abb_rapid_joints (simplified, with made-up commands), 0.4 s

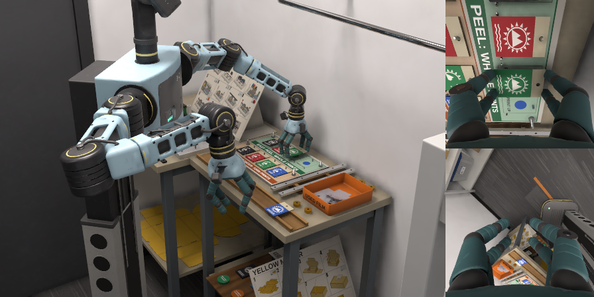R joints 92 88 -81 137 90 -91 -131, 364 -298 288, 17 0 -98, -98 0 -17, 30, tips 19 -23 131, 19 23 131, -19 23 131, -19 -23 131. L joints 54 76 -85 70 -88 59 38, 405 550 27, 0 0 -100, 71 70 -1, 75, tips 19 45 131, 19 -46 131, -19 -46 131, -19 46 131. Torso joints 832. Base. Camera 636 -1456 1018, -22 87 -44, 97 24 -2
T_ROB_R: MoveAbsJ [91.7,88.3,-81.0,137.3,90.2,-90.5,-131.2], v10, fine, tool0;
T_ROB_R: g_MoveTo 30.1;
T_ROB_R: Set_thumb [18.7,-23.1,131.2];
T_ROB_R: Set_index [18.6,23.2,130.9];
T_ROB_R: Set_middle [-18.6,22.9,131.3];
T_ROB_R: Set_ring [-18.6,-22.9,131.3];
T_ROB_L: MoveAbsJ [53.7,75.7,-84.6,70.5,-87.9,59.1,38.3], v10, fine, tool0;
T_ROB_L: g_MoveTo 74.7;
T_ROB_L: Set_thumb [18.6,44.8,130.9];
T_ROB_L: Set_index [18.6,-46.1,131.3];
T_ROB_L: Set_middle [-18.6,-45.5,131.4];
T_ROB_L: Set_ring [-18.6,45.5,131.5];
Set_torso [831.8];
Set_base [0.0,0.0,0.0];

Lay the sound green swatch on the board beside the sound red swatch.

T_ROB_R: MoveAbsJ [91.7,88.2,-81.0,137.2,90.2,-90.5,-131.3], v10, fine, tool0;
T_ROB_R: g_MoveTo 30.4;
T_ROB_R: Set_thumb [18.7,-23.0,131.1];
T_ROB_R: Set_index [18.6,23.9,131.5];
T_ROB_R: Set_middle [-18.6,22.9,131.2];
T_ROB_R: Set_ring [-18.6,-23.5,130.6];
T_ROB_L: MoveAbsJ [53.4,75.6,-84.7,70.4,-88.1,58.2,37.9], v10, fine, tool0;
T_ROB_L: g_MoveTo 59.7;
T_ROB_L: Set_thumb [18.6,33.2,130.9];
T_ROB_L: Set_index [18.6,-27.9,131.1];
T_ROB_L: Set_middle [-18.6,-29.0,131.3];
T_ROB_L: Set_ring [-18.6,29.4,131.3];
Set_base [0.2,0.2,0.0];
